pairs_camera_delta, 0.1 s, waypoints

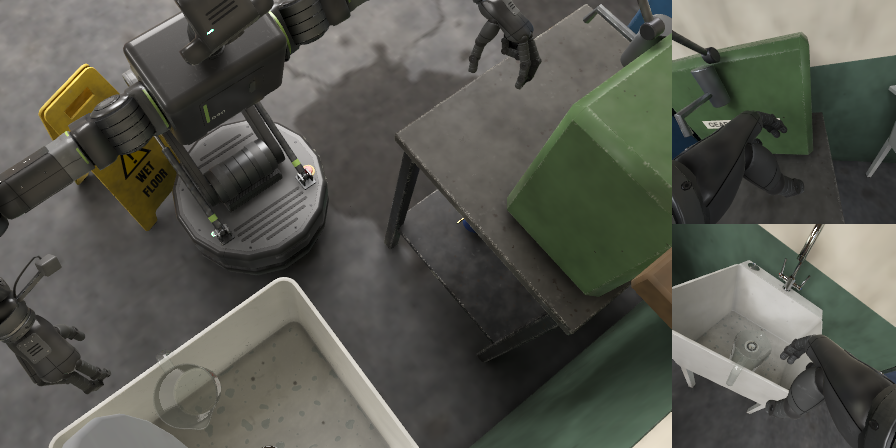R -421 225 962, 14 30 94, 59 74 -32, 68, tips 15 5 124, 23 88 126, 6 88 125, -10 40 66, -22 39 60. L 304 -284 1062, -8 76 64, -86 -38 35, 78, tips 15 0 124, 24 -93 125, 7 -93 125, -10 -40 66, -22 -39 59. Camera 1978, -1 -35 -94

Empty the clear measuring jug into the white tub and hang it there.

done
